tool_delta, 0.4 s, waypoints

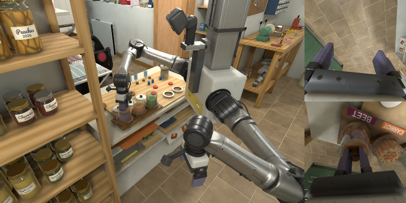R -166 620 875, 0 100 0, 28 0 96, 21. L 134 533 383, 0 100 0, -21 0 98, 94. Base. Camera 756, 0 56 83, 100 0 0

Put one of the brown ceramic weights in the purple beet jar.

R500500517500500500488 L501500499 B500500500
